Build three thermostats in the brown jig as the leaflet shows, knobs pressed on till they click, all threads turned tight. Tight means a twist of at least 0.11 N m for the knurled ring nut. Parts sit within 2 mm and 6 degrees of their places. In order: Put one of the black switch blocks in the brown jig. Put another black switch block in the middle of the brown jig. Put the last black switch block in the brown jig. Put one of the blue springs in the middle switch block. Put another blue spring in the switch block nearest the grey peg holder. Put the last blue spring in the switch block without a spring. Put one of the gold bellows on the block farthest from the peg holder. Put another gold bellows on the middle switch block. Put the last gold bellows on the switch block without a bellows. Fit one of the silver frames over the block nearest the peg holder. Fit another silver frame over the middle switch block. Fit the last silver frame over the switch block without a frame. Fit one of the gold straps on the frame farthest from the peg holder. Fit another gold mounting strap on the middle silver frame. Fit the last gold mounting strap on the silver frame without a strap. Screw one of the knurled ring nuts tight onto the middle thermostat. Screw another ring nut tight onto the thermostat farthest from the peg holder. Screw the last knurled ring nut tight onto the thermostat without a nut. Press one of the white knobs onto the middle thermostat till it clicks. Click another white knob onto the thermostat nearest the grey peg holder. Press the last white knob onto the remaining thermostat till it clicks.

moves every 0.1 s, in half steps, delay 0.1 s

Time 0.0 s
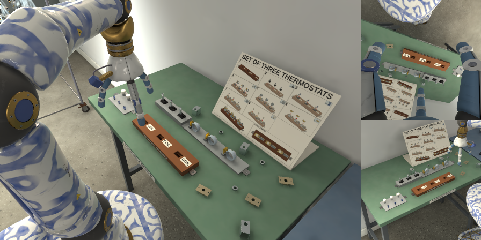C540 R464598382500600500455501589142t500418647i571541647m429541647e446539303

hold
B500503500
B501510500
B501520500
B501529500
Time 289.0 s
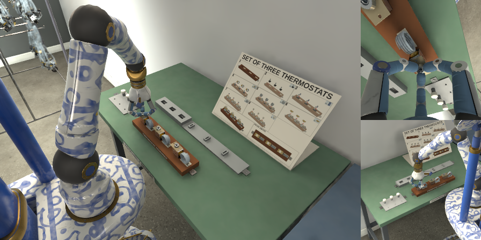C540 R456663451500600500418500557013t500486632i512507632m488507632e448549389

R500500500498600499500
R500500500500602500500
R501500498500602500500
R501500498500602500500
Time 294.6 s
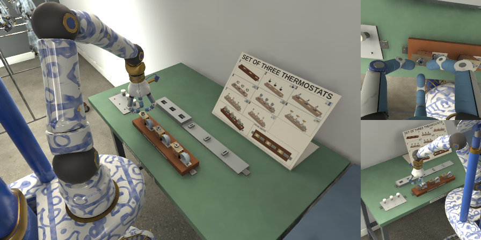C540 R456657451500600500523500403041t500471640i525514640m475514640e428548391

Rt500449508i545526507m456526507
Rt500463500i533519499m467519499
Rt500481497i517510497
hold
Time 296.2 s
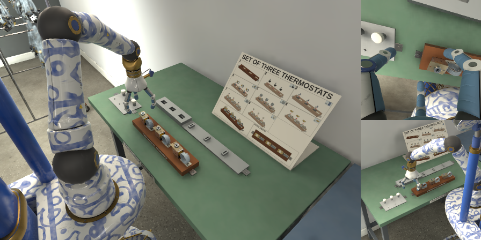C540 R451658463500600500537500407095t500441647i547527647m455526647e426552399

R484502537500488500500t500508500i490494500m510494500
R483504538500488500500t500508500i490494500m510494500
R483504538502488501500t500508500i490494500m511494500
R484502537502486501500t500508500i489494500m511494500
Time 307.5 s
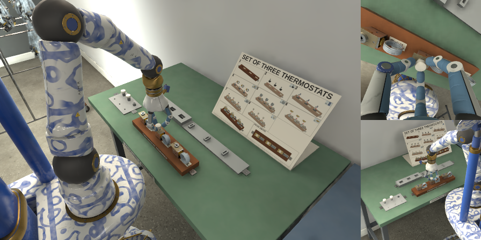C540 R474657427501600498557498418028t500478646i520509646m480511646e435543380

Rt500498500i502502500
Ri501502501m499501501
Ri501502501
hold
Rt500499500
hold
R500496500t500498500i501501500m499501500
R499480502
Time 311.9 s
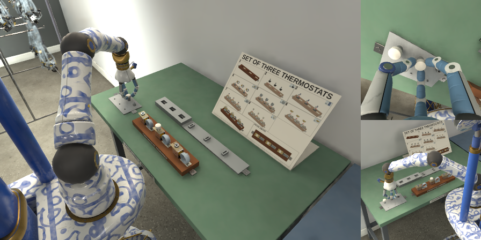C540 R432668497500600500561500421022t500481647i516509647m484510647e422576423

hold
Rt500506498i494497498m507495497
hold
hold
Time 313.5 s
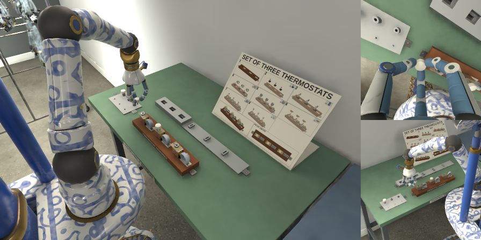C540 R451650461499600501557502418019t500481647i515509646m485509647e428549394

R535492435
R521502460
R510506482
hold
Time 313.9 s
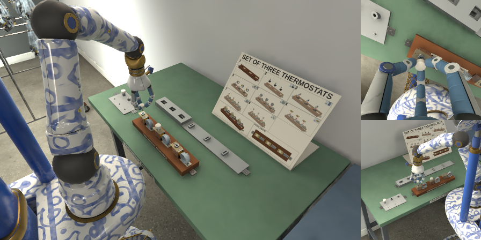C540 R457650451499600501556501417019t500481647i515509646m485509647e430546387

hold
hold
R499508502497500500500
R496516502494500500500
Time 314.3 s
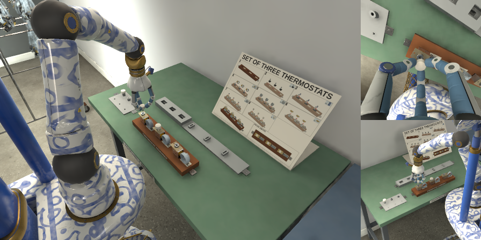C540 R457651451499600500556500417019t500481647i515509646m485509647e430546388

Ri493495497
R500504500
hold
hold
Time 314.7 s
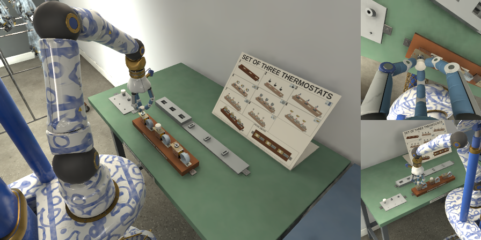C540 R456652451499600498556499417019t500481647i515509647m485509647e430547390

hold
R500500500501500498500
hold
R498502499
R498504499m508493495
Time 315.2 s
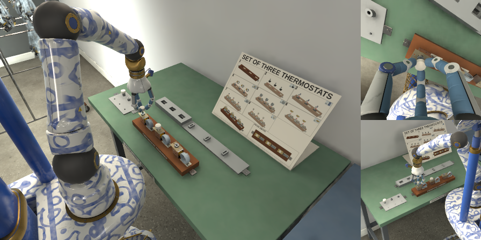C540 R456653451500600499556499417019t500481647i515509647m485509647e430547389

R500506500
R500508500
hold
hold
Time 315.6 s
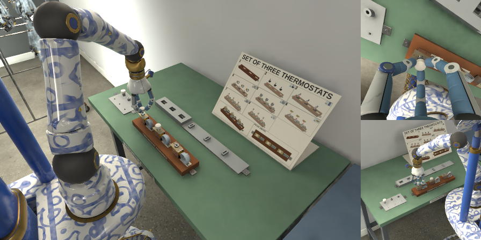C540 R456654451500600498556499417019t500481647i515508647m485508646e430547390

hold
hold
hold
Rt500513494i486492492m515490491
Rt500521489i477487484m524485483
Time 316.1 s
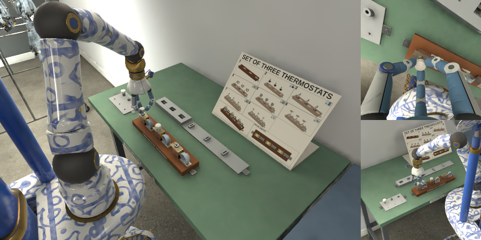C540 R456654451500600499556499417019t500481647i515508646m485508646e430547390

R501504498t500524487i473484481m528483479
R501510498
R500516500i475484482
R500518500
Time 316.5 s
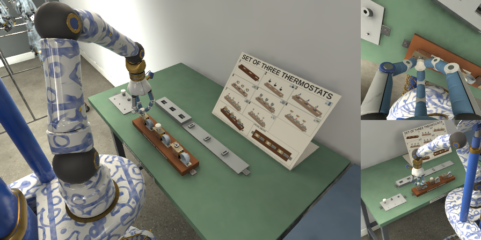C540 R456656451500600499556499417017t500482646i513508645m486508646e430548391

R500518500
R500518500
R500524500
R500526500500500500500i474484481m527484481
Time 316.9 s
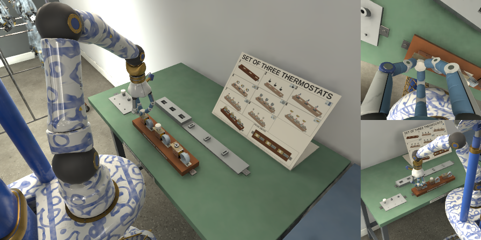C540 R456658451500600499556500417017t500482646i513508645m487508645e430548392

R500528500
hold
hold
R500514500t500520490i479486486m523486485
R500500500t500517492i481488489m520487488
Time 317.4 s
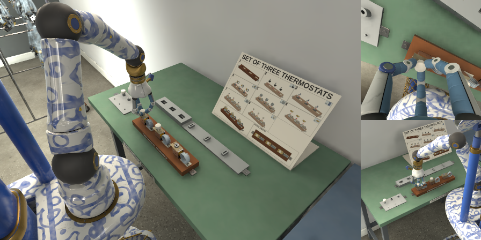C540 R456657451499600500556500417017t500483646i513509645m486509645e430548392

R500494500t500516493i483489491m518488490
R500490500t500514493i484490491m517489490
R500490500t500514494i485490491m516490491
Rt500513494
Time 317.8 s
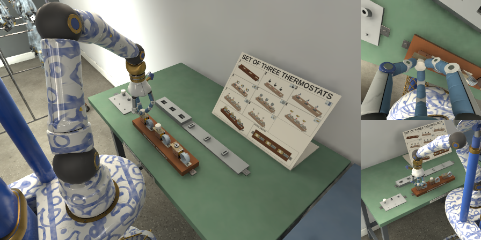C540 R456656451500600499556500417018t500482646i514509646m486509646e430548391

Ri486491492m515491492
Rt500513494
Ri487492492m514491492
Rt500512495i487492493
hold
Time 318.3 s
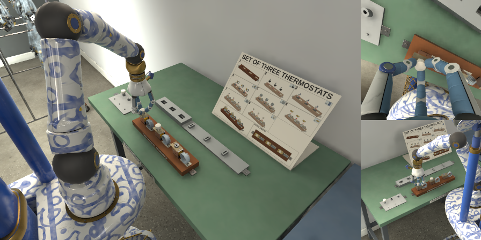C540 R456656451500600499556499417018t500482647i514509646m486509646e430547391

hold
R500502500500496500500m514491493
R500504500500492500500
R500506500500492500500
R498506499500492500500t500509496i490494495m511494494
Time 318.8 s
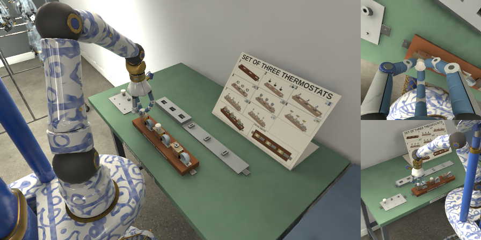C540 R456656451500600499559499419018t500482647i514509646m486509646e430548391

Rt500503499i497498499m504498499
Rt500499500i501500500m499500500
Rt500499500i501500500m499501500
R500502500t500498500i501501500m499501500
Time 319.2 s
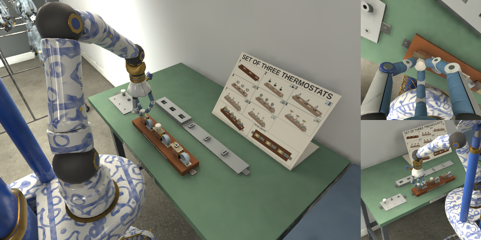C540 R456657451500600499561499421022t500480647i515510646m484510647e430548391

Rt500498500i502501500m498501500
Rt500495500i505502500m494503500
Ri505502500
hold
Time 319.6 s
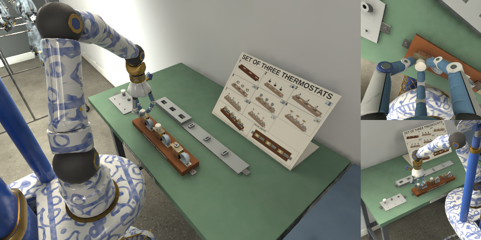C540 R456657451500600499561499421031t500476647i519512646m480512647e430548391

hold
Ri501500500
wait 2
R500480500t500499500i501501500m499500500
R498462506
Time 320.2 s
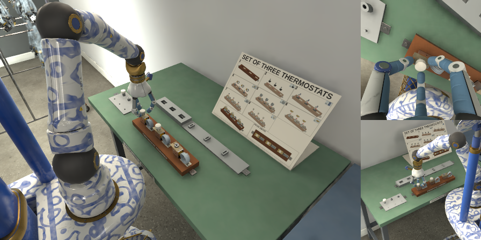C540 R456656451500600499561499421035t500475647i521512646m478513647e430547390

R482468532
R466484561i501500500
R456500578
R453510584
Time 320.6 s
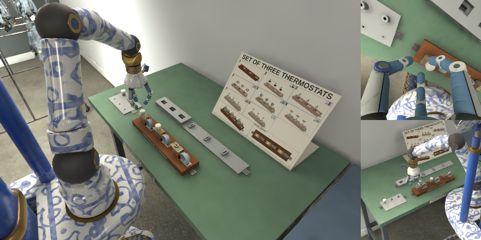C540 R450651462500600499561499420036t500474647i522513646m477513647e428550396

R451514587
R451516587503500500500
R452518586
R451518584
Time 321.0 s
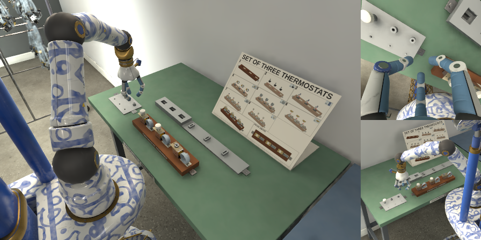C540 R439654481500600499561499421036t500474647i523513647m477513647e424560409

R451516587
R451516587
R453518584
R457520577
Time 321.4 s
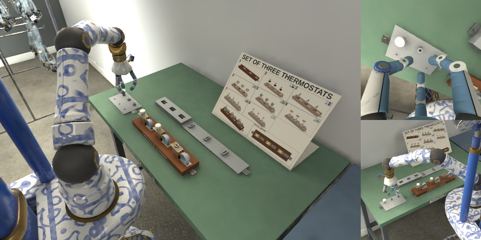C540 R428658499501600499561499420036t500474647i523513647m477513647e421575423

R470520556504500501500
R481518537
R493510518
hold
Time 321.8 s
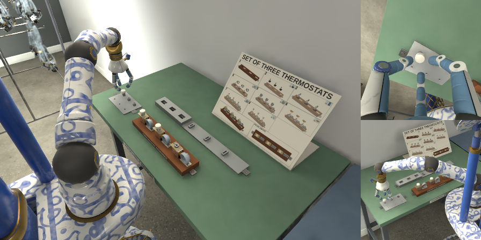C540 R423661508500600500561500420036t500474647i523513647m477513647e420586429

hold
hold
hold
R500510500
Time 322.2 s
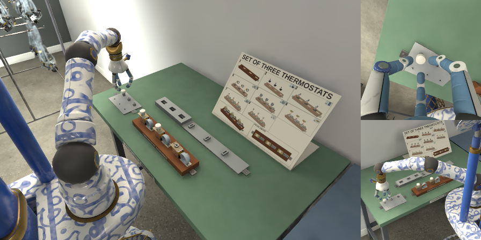C540 R423661508500600501561500420036t500474647i523513647m477513647e420585428

R501520498t500503500i498499500m502499500
R500522500t500504499i496498499m505497499
R500518500t500502500i498499500m502499500
R500516500
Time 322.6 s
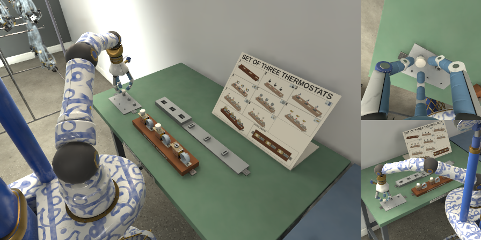C540 R423666508500600500561500420030t500477647i520512646m480511646e420587429

R500514500
hold
R501502498
Rt500504500i498499500m503498500
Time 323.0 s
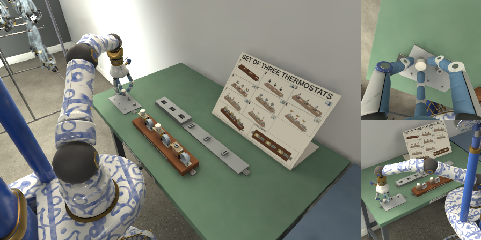C540 R423668508500600501561500420031t500476647i520512646m480512647e420587429

Rt500506500i496498500m505497500
Rt500506500i496498500
Rt500504500i496498500m504498500
Rt500502499i499499499m502499499
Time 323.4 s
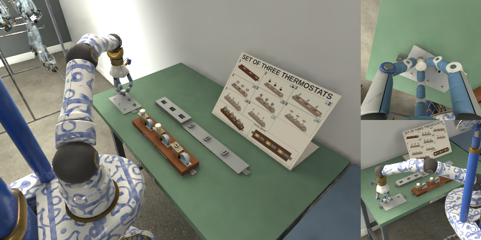C540 R424668508500600501561500420022t500482647i517510647m484510647e420587429

Rt500505497i495497497m506496496
hold
Rt500506498i494497498m507496497
Rm506496498
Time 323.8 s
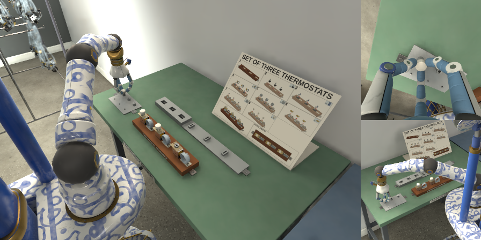C540 R424668508500600501561500420020t500483646i516509646m485509646e420587429

hold
hold
R500480500
R503460497
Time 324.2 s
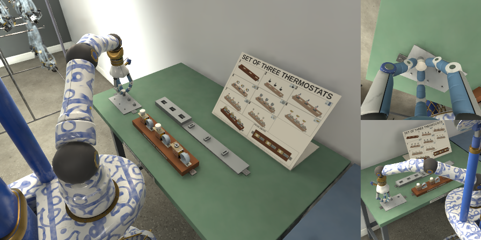C540 R423666508500600500561500420020t500483647i516510646m485509647e420587429

R513448485
R528446468
R547458446
R563474425498502499500
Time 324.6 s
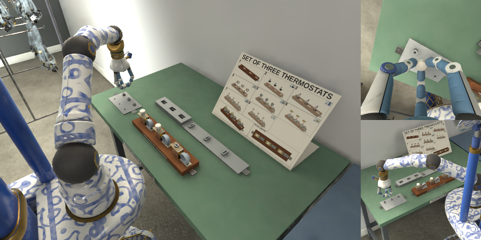C540 R429656502500600501561501420020t500483647i516510646m485509647e422576423

R569484414
R566488412t500506497i494496497m507495496e513438445
R565488410i493496497m508494496e512444444
R563488406497502497500t500507497i492496496e514446444
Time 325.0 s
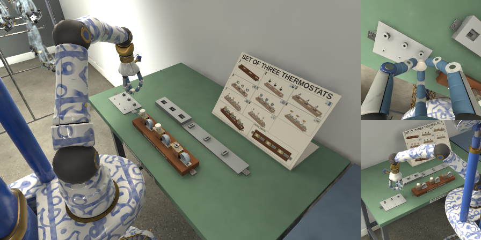C540 R444653483500600501560501420020t500483647i516510646m485509647e425561410

R560486406m508494496
R559486408497502497500
R557486407497502497500
R559484405
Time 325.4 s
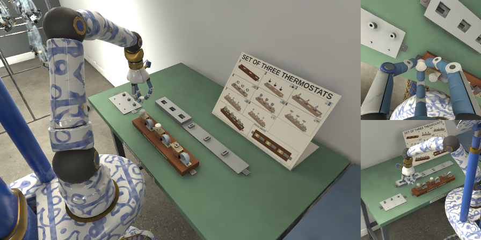C540 R457651463502600500559499419020t500483647i516510646m484509647e429550397

R558484402496502499500
R556484405497504497500
R554484407
R559484405497502497500
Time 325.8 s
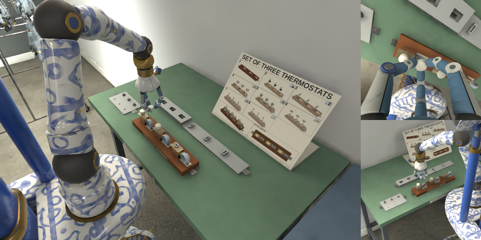C540 R469648442502600500557498418020t500483647i516510646m484509647e433544382

R560484404
R559484405497502497500
R557484404497502497500
R557486404497504497500
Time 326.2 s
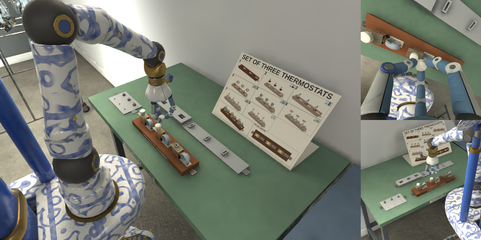C540 R482645421503600499557497418020t500483647i516510646m484509647e436540369

R554494407i494495497m509495496
R551506414496502499500
R536524444
R517538478497500497500
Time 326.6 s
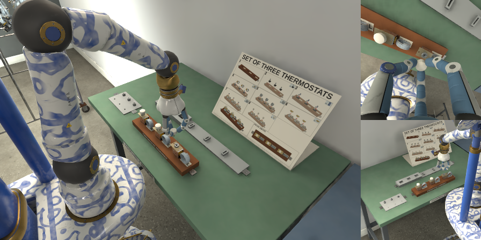C540 R491647404504600498555496417020t500483647i516509646m485509646e437539363

R504526498t500506498i494497498m507495497
Rt500505498i495498498m506495497
R500500500
Rm506496497
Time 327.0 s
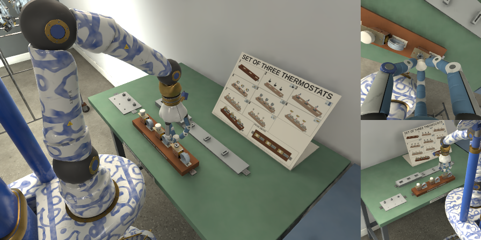C540 R492650404505600497555495417020t500483647i516509646m485509647e438540365

R500502500
R502510501
R502518501
R502514501
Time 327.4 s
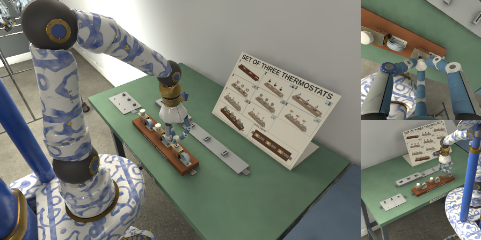C540 R492652404505600496555494417020t500483647i516509646m485509647e438540367

hold
hold
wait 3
R499502502
R499504502
